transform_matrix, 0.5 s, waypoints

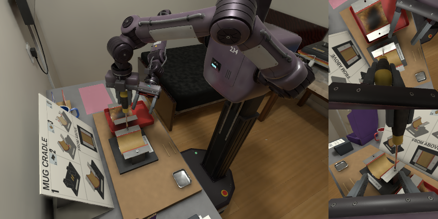R 442 -99 169, 59 66 -47, 74 -67 0, 70. L 525 -70 262, -1 0 -100, -87 50 1, 29. Base. Camera 666 485 735, -37 -64 -67, -90 44 8
right matrix: 0.312 0.744 0.591 0.442 0.345 -0.668 0.659 -0.099 0.885 -0.001 -0.465 0.169; gripper: 0.070
left matrix: -0.498 -0.867 -0.005 0.525 -0.867 0.498 0.004 -0.070 -0.001 0.006 -1.000 0.262; gripper: 0.029
base: 0.000 0.000 0.000

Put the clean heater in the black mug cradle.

right matrix: 0.311 0.744 0.591 0.441 0.347 -0.668 0.658 -0.099 0.885 0.000 -0.466 0.169
left matrix: 0.575 -0.818 -0.006 0.524 -0.818 -0.575 0.000 -0.070 -0.004 0.004 -1.000 0.263; gripper: 0.000
